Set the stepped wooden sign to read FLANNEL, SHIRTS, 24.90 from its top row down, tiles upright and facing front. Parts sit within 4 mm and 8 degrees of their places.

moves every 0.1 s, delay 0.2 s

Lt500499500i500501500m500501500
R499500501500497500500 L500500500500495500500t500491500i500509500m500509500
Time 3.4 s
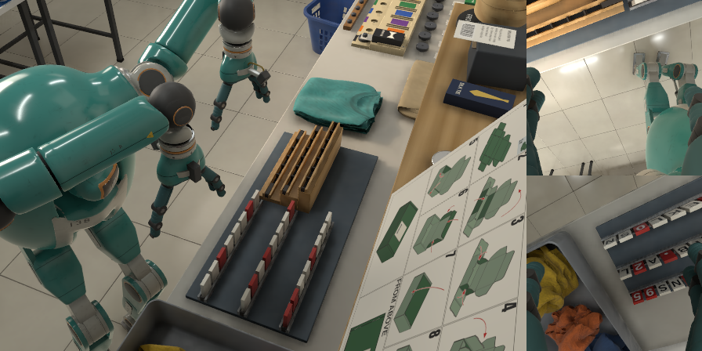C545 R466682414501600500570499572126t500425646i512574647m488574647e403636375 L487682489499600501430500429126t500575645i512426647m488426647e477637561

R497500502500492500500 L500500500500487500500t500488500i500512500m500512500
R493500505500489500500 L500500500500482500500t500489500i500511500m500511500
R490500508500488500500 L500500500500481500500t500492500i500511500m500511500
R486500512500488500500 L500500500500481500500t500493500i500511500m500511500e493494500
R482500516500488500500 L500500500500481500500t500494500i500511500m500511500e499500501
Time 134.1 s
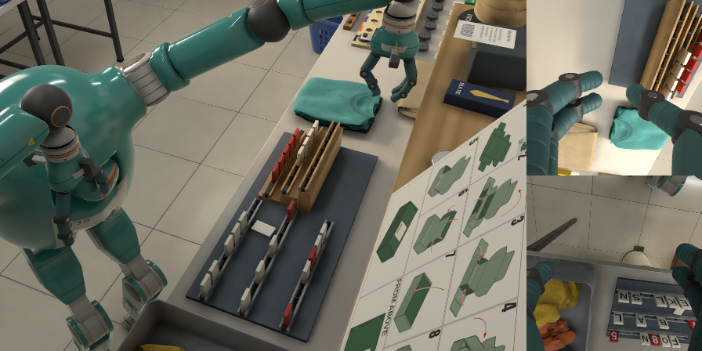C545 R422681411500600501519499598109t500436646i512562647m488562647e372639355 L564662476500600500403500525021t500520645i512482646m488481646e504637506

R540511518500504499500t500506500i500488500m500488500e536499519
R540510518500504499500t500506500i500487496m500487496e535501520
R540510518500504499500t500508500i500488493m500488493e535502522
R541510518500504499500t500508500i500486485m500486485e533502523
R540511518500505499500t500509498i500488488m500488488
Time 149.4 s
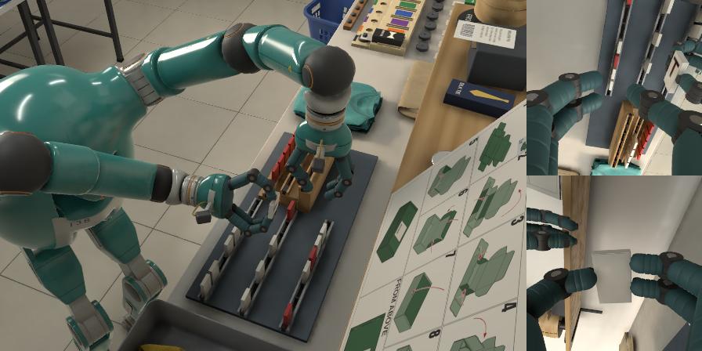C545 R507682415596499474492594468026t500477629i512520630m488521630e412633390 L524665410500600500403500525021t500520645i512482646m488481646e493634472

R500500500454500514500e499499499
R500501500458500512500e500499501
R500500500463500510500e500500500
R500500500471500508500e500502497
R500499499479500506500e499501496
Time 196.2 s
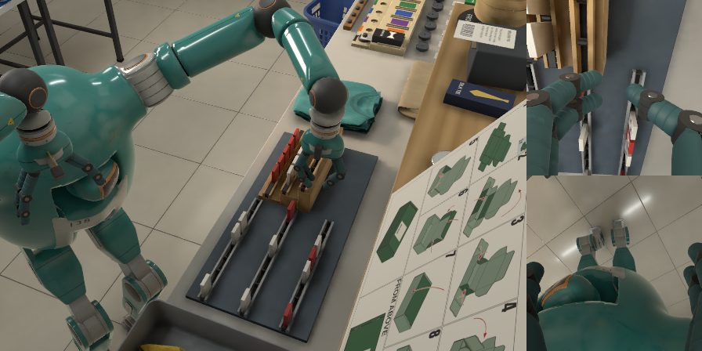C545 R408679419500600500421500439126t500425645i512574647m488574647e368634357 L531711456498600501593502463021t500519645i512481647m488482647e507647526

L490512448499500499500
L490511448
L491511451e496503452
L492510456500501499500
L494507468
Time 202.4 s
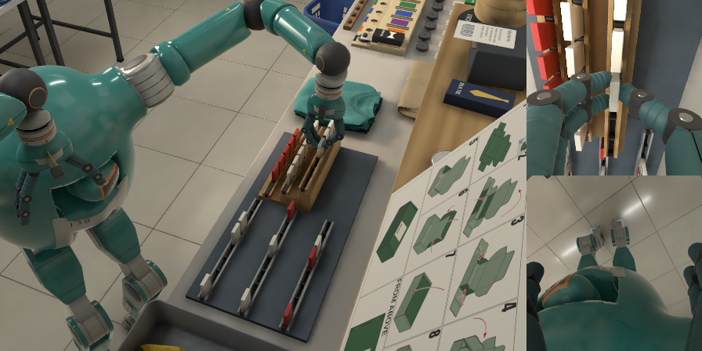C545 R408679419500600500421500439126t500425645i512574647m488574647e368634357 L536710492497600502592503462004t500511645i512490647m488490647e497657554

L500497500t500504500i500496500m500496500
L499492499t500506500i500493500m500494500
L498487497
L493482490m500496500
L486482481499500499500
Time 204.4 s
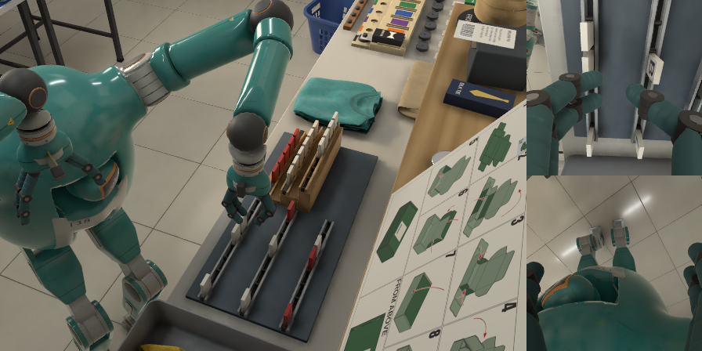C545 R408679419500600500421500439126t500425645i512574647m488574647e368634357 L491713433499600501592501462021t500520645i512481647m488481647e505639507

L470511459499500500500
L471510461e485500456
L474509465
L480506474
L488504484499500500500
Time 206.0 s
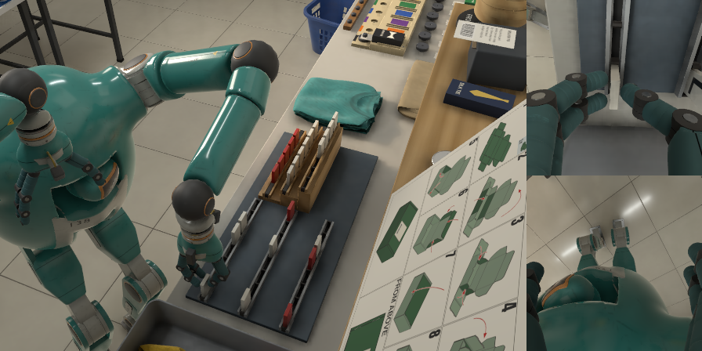C545 R408679419500600500421500439126t500425645i512574647m488574647e367634357 L470727405500600500593500462009t500514645i512487647m488487647e497642470

Lt500494497i500505497m500505497
Lt500488494i500509495m500509495
L500499500t500484492i500513494m500513494
L500493500i500512495m500512495
L501486500
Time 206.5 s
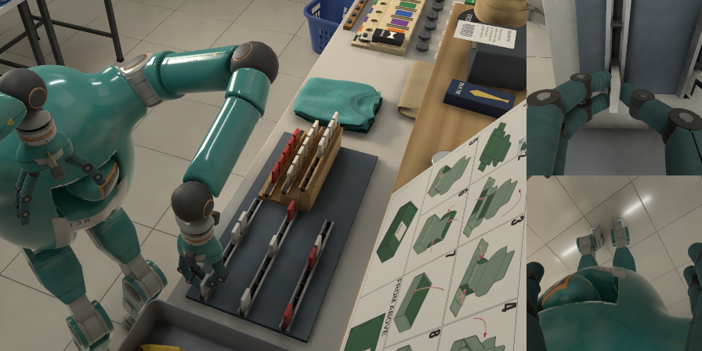C545 R408679419500600500421500439126t500425645i512574647m488574647e367634357 L470728405500600500593500462003t500511645i512490646m488490646e497642470

L503475503500500501500
L506466508
L513465517
L520469526
L526476533e510490541
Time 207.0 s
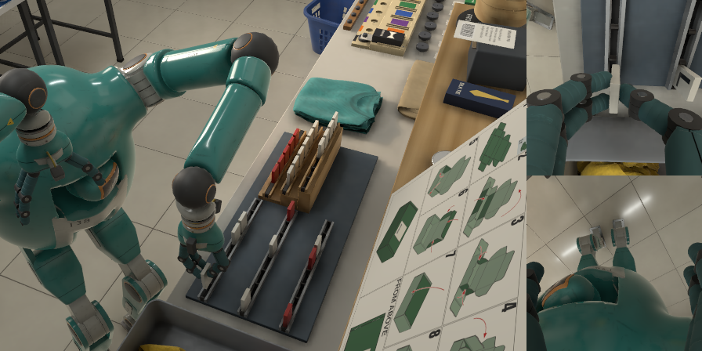C545 R408679418500600500421500439126t500425645i512574647m488574647e367634357 L472718407500600500593500462003t500510645i512491646m488491646e497639474

L529480537501500501500e510494545
L531483539e510499546
L531485540e509503546
L531485540e506504546
L531486540e504506544
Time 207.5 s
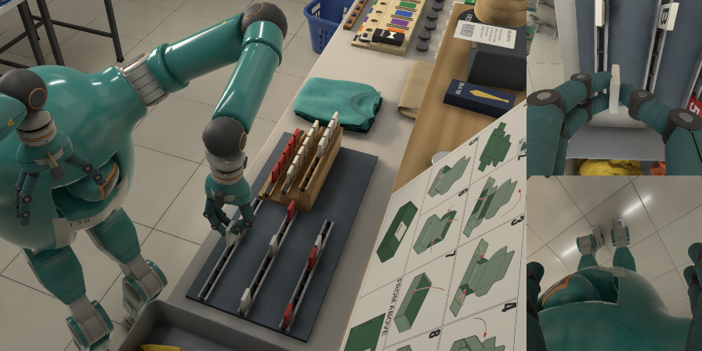C545 R408679419500600500421500439126t500425645i512574647m488574647e368634357 L485705424499600500592501462003t500510645i512491646m488491646e502635496

L531486539501500501500e502508542
L532486539e500509540
L532487540e499511539
L532487540e497511536
L532491540
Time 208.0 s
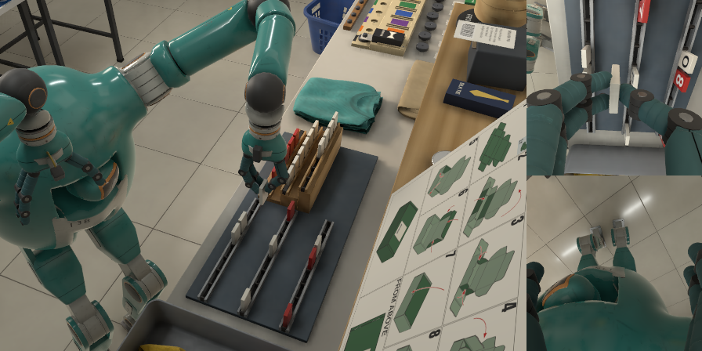C545 R408679419500600500421500439126t500425645i512574647m488574647e368634357 L502697446498600500592502462003t500510645i512491646m488491646e504639521

L532495541
L533499541501500500500
L533503540
L530505538501500500500
L527505534
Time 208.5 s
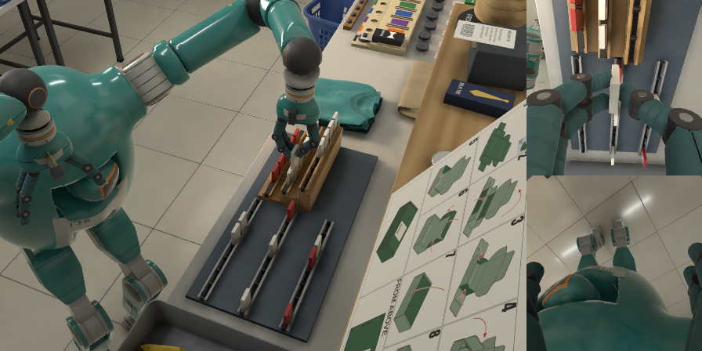C545 R408679419500600500421500439126t500425645i512574647m488574647e367634357 L519693468498600500592502462003t500510645i512491646m488491646e502646539

L520504525
L513502515501500500500
L506501507
hold
hold
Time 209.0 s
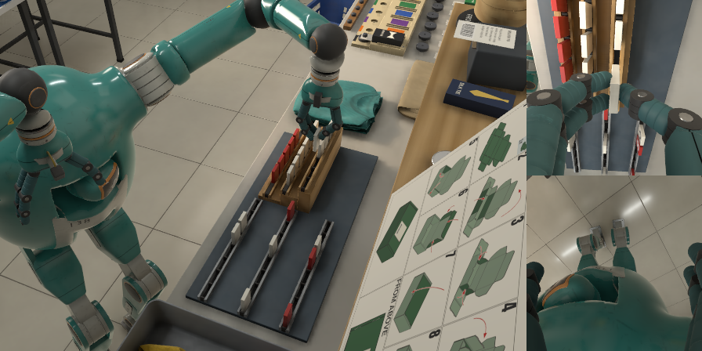C545 R408679419500600500421500439126t500425645i512574647m488574647e368634357 L532695483497600501592503462003t500510645i512491646m488491646e499652548

hold
L499510500
L499521500499500500500
L500526501
L500525500
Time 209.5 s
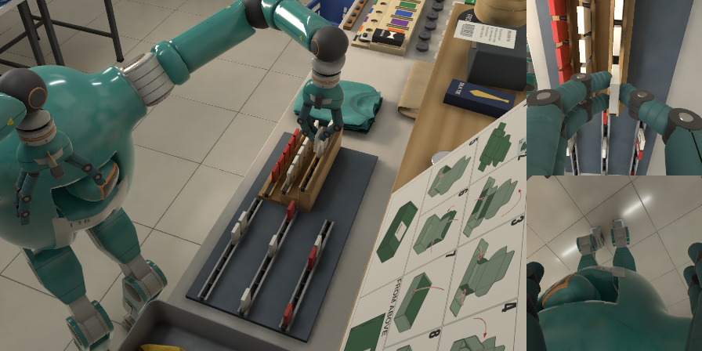C545 R408679419500600500421500439126t500425645i512574647m488574647e368634357 L532698484497600501592503462003t500510645i512491646m488491646e499652548

L500520500
L500513500
L500510500
L500509500
L500506500
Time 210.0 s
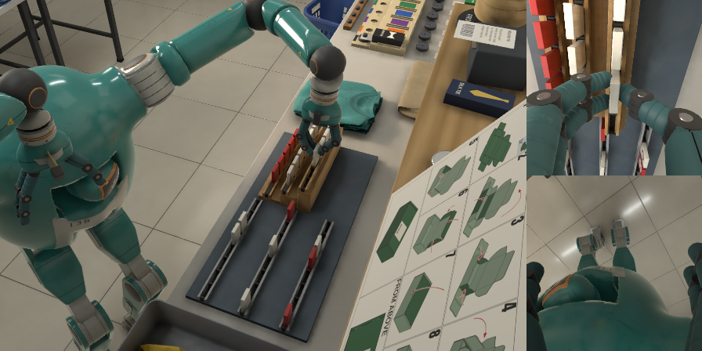C545 R408679419500600500421500439126t500425645i512574647m488574647e368634357 L532708484497600501592503462003t500510645i512491646m488491646e499654550

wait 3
L500499500t500492497i500506498m500506498
Lt500501500i500501500m500501500
L500499500t500502500i500499500m500499500
L500499500t500502500i500497500m500497500
L500498500t500503500i500496500m500496500
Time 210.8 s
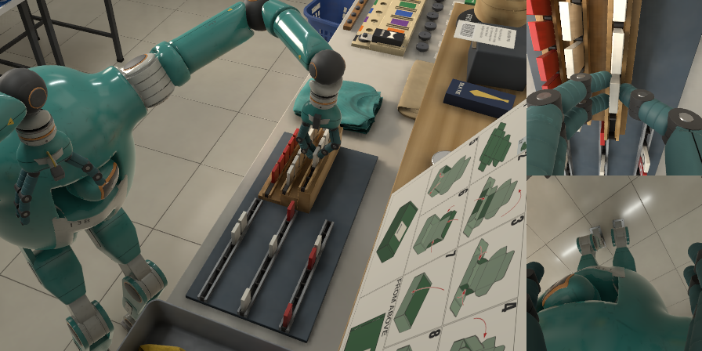C545 R408679419500600500421500439126t500425645i512574647m488574647e368634357 L532710484497600501592503462004t500511645i512490647m488490647e499655550

L500497500t500506500i500493500m500493500
L500493500
L499488499
L494484495i500498500m500498500
L487484490t500501500
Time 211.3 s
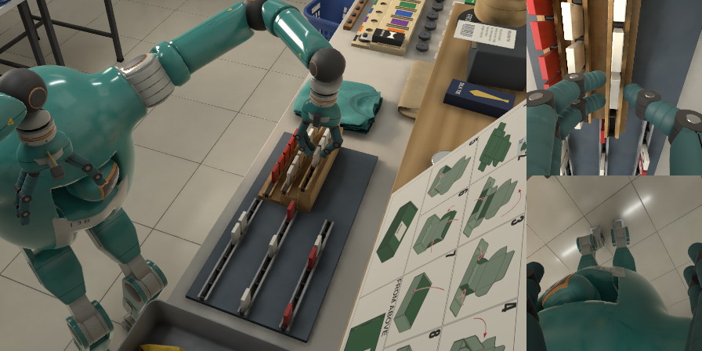C545 R408679419500600500421500439126t500425645i512574647m488574647e368634357 L532708484497600501592503462017t500518645i512484647m488484647e499655550

L477493481
L469504473500500499500e503491490
L464513470e505491486
L462516469499500500500e505489483
L462519470e507491478
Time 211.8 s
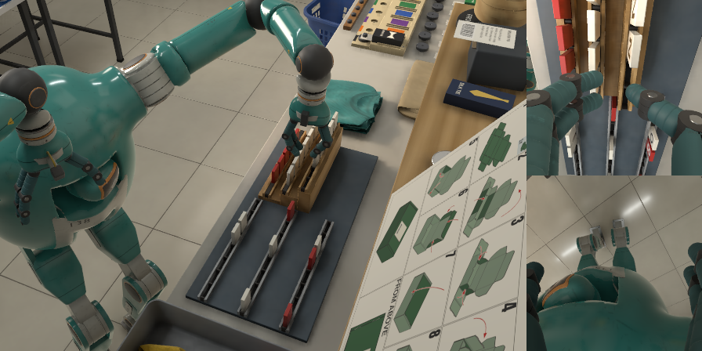C545 R408679419500600500421500439126t500425645i512574647m488574647e368634357 L523704476498600501592502462020t500519645i512482647m488482647e500652546

L463517469499500500500e507489475
L462518469
L463516469
L465516471499500500500
L469514475499500499500
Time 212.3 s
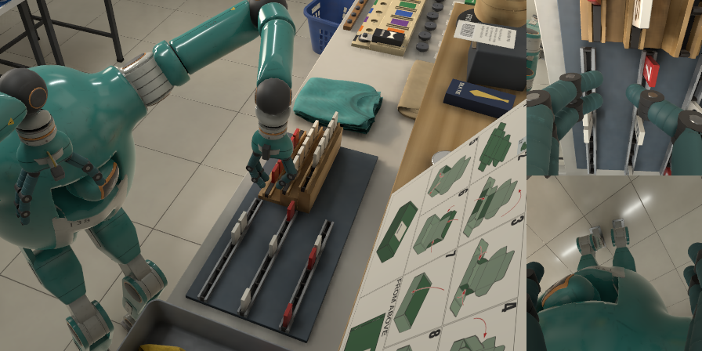C545 R408679419500600500421500439126t500425645i512574647m488574647e368634357 L503713460499600501592501462020t500520645i512482647m488482647e504646534

L478511482
L487507489
L494503495
hold
hold
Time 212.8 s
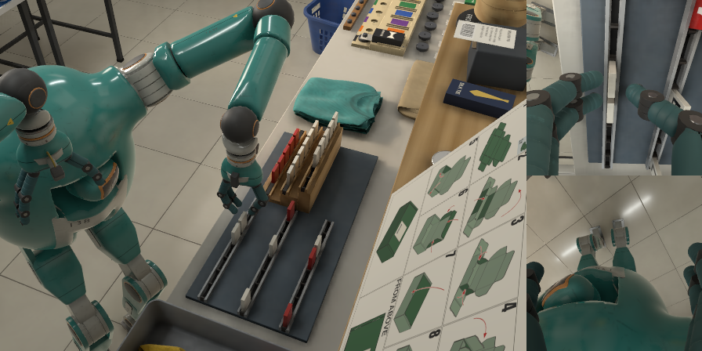C545 R408679418500600500421500439126t500425645i512574647m488574647e368634357 L489720448500600500593500462020t500520645i512482647m488482647e506643518

L500508500t500496500i500505500m500505500
L499516499t500495500
L499518500i500505500m500505500
L500513500t500495500i500506500m500506500e501501496
L500507500t500495500i500505500m500505500
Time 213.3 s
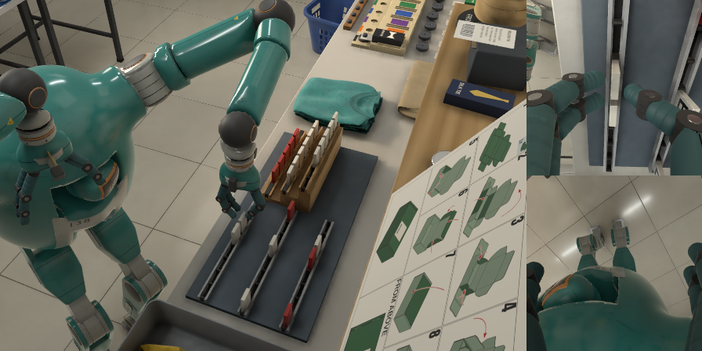C545 R408679419500600500421500439126t500425645i512574647m488574647e368634357 L488724448500600500593500462015t500517645i512485647m488485647e507644517

L500502500t500495500i500506500m500506500
Lt500501500i500503500m500503500
Lt500495498i500505498m500505498
Lt500488494i500509495m500509495
L500500500t500483492i500511494m500511494
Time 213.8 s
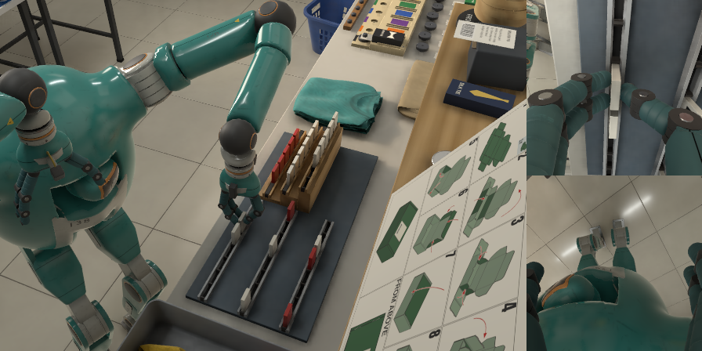C545 R408679419500600500421500439126t500425645i512574647m488574647e367634357 L488727447500600500593500462005t500513646i512490647m488490648e507644516

L500495500
L501487501i500511495m500511495
L505475503
L510465506501500501500
L517461511
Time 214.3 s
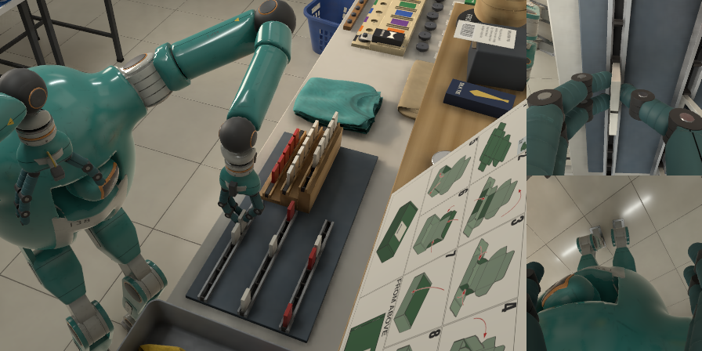C545 R408679419500600500421500439126t500425645i512574647m488574647e367634357 L488725448500600500593500462003t500511645i512491646m488491646e507644517

L523461515
L527462519
L529464520
L531468521e493500521
L534474523501500501500
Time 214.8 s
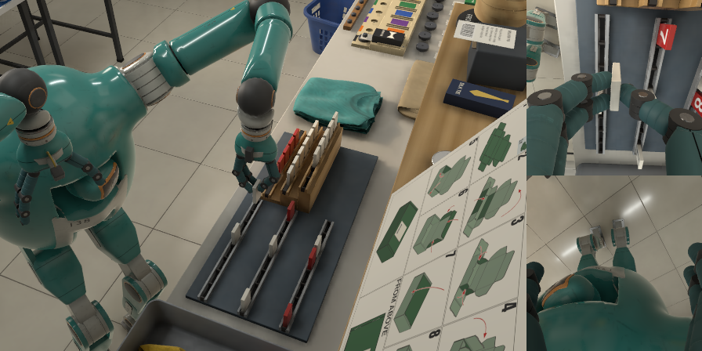C545 R408679419500600500421500439126t500425645i512574647m488574647e367634357 L498705454499600500592501462003t500511645i512491646m488491646e504643529

L538484526
L540494528
L539501527
L534504523501500500500
L524505516
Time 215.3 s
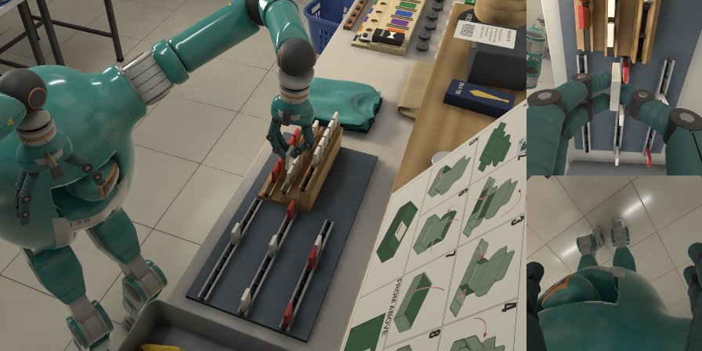C545 R408679419500600500421500439126t500425645i512574647m488574647e367634357 L517693468497600500592503462003t500511645i512491646m488491646e501646539

L515503510
L507501505
hold
hold
hold
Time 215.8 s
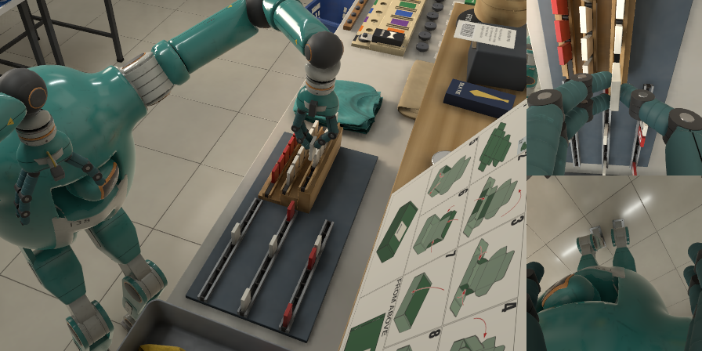C545 R408679419500600500421500439126t500425645i512574647m488574647e367634357 L528695476497600501592503462003t500511645i512491646m488491646e501649543

hold
L500511498
L500521498
L500526499
L500525499
L499519499
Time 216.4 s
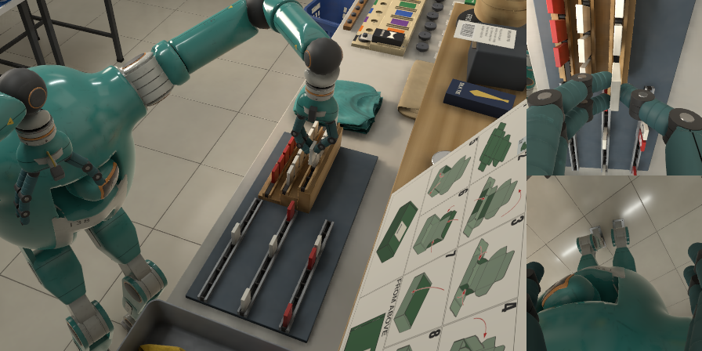C545 R408679419500600500421500439126t500425645i512574647m488574647e367634357 L528699475497600501592503462003t500511645i512491646m488491646e501650543

L499513500
L500511500
L501509500
L500506500
hold
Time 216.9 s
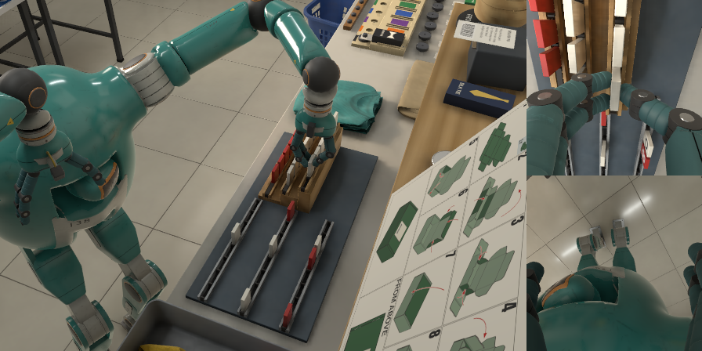C545 R408679419500600500421500439126t500425645i512574647m488574647e368634357 L528709475497600501592503462003t500511645i512491646m488491646e502652543

hold
hold
L500500499t500492497i500506498m500506498
Lt500501500i500501500m500501500
Lt500502500i500499500m500499500
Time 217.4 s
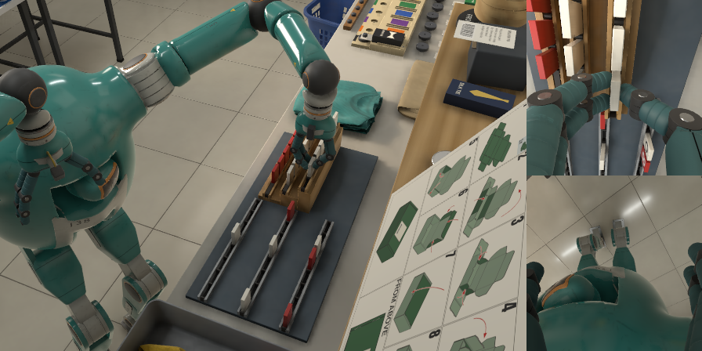C545 R408679419500600500421500439126t500425645i512574647m488574647e367634357 L528710475497600501592503462003t500511645i512491646m488491646e502652544

L500500500t500502500i500497500m500497500
L500499500t500503500i500496500m500496500
L500497500t500506500i500492500m500492500
L500492499t500505500
L498486497
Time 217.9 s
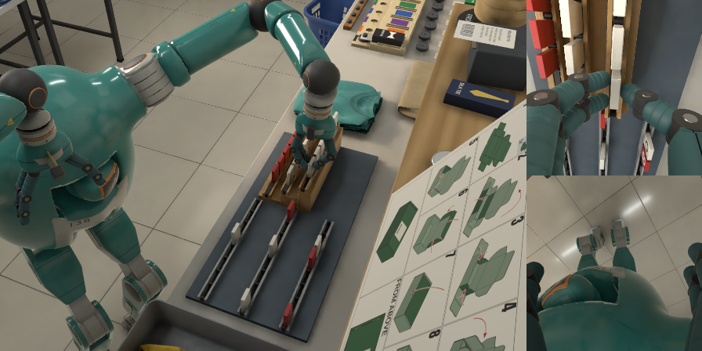C545 R408679419500600500421500439126t500425645i512574647m488574647e367634357 L528710475497600501592503462010t500515645i512488647m488488647e502652543

L494482488e501491491
L489482477e503486483
L484490466500500499500e505485474
L480500458e507486467
L478507453e507487462
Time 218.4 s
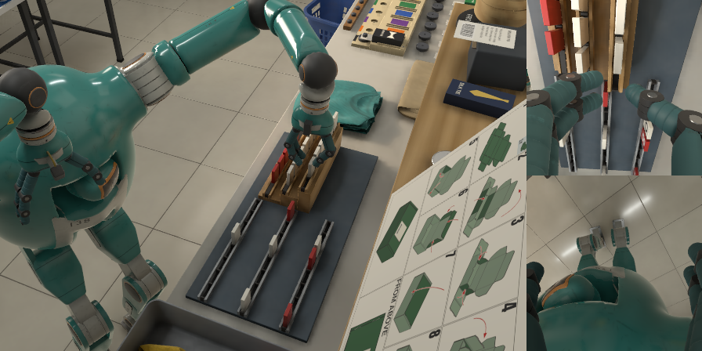C545 R408679419500600500421500439126t500425645i512574647m488574647e367633357 L525702468498600501592503462020t500519645i512482647m488482647e502648539

L477511452
L477514453499500500500
L478513453
L478513453499500499500
L478513453e498495453
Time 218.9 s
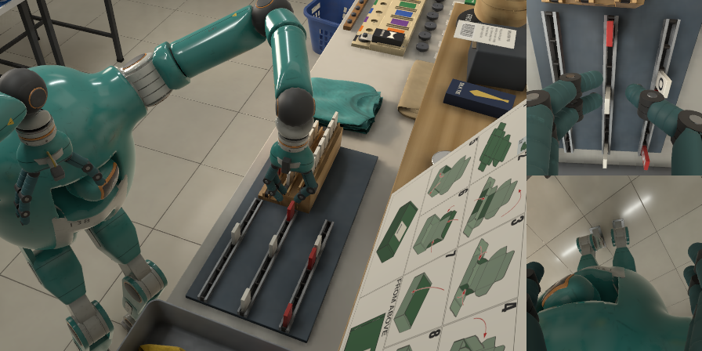C545 R408679419500600500421500439126t500425645i512574647m488574647e368634357 L513707443498600501592502462020t500519645i512482647m488482647e506642519

L478513453e495496453
L478513454e493500452
L478513454499500499500e491503453
L478512453
L479512456
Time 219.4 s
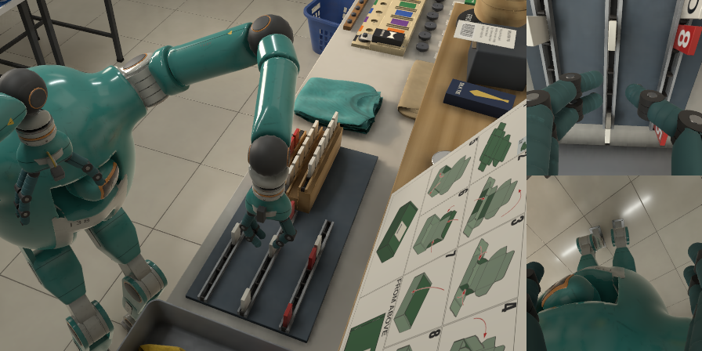C545 R408679419500600500421500439126t500425645i512574647m488574647e368634357 L501715418499600501592502462020t500519645i512482647m488482647e505641493

L481512461
L486508471499500499500
L491504482
L496502492
hold
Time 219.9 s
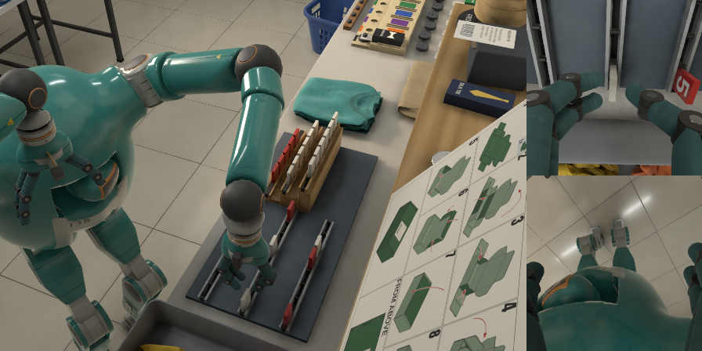C545 R408679418500600500421500439126t500425645i512574647m488574647e368634357 L492720397500600500592500462020t500519645i512482647m488482647e499645471

hold
hold
L500509500t500496500i500505500m500505500
L500517501
L500519501t500496500i500505500m500505500
L500514500t500496500i500505500m500505500
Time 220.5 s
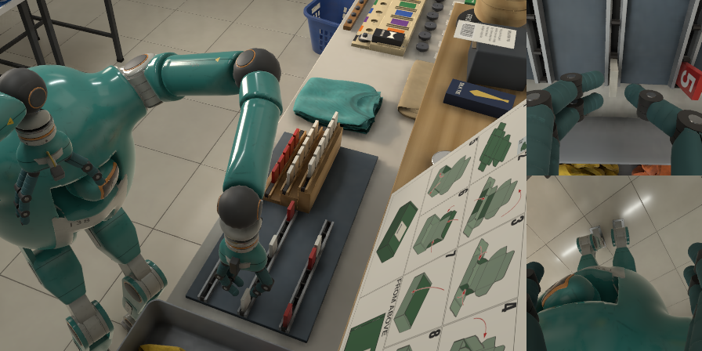C545 R408679419500600500421500439126t500425645i512574647m488574647e367634357 L491723396500600500592500462016t500517645i512484647m488484647e498646469

L499508500t500496500i500505500m500505500
Lt500496500i500505500m500505500
Lt500496500i500505500m500506500
Lt500497499i500502499m500503499
Lt500491496i500506497m500506497
L500499500t500486493i500511495m500510495
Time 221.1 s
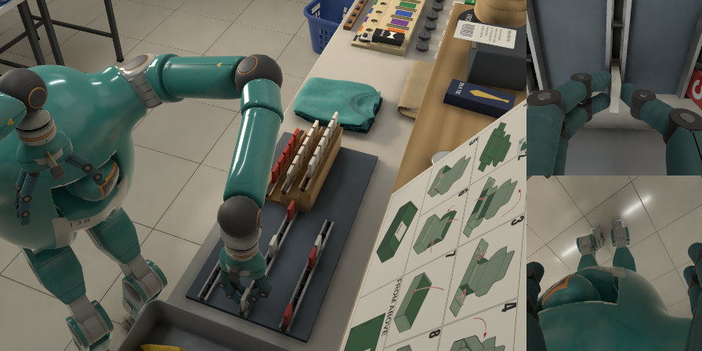C545 R408679419500600500421500439126t500425645i512574647m488574647e367634357 L491728396500600500593500462005t500513646i512490647m488490647e499648468

L501494500t500485492i500512494m500512494
L501486500t500484492i500513494m500513494
L502474504t500485493
L504466509500500501500i500512495e499482514
L509465519
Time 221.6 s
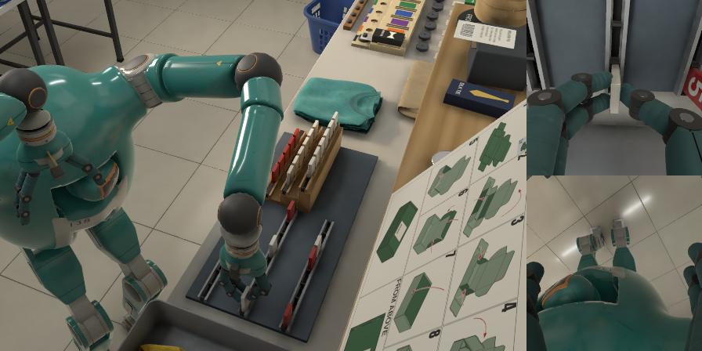C545 R408679419500600500421500439126t500425645i512574647m488574647e367634357 L491725396500600500592500462002t500511645i512491646m488491647e499647469

L514469530
L518474538
L521478543501500501500
L522482545
L522483545
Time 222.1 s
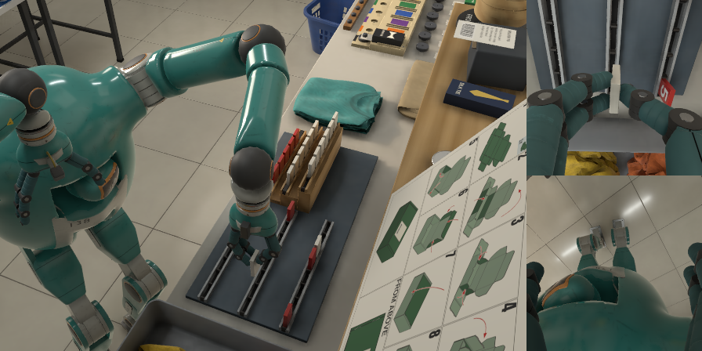C545 R408679419500600500421500439126t500425645i512574647m488574647e367634357 L497708409500600499592500462002t500511645i512491646m488491647e501639483

L522484545
L522484545501500501500e502499544
L522486546e500501543
L522487546e500505542
L523492547e499509542
